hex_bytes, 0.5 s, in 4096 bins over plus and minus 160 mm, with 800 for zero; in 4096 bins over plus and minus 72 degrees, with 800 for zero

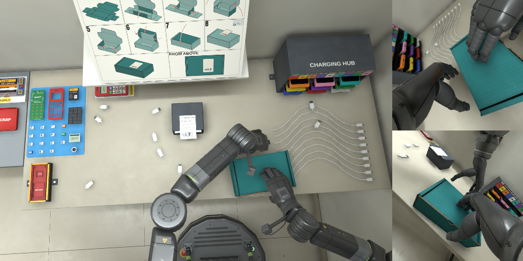R 257 1094 39, -5 99 16, -31 -17 93, 79, tips 15 0 124, 21 92 126, 4 96 125, -13 93 122, -28 95 107. L 198 1096 170, -21 98 -5, -96 -21 -20, 84, tips 16 3 124, 21 -96 125, 4 -96 125, -13 -96 122, -27 -95 107. Base. Camera 1984, 0 98 22, 100 0 0

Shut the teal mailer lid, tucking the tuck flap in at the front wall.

8048028128037FE7FF3878008008007FF8167FE8067D380A8008008008008008007B286F6BC8008008006468017668007FC8AC8018008B78007FF89580380389F826800800800
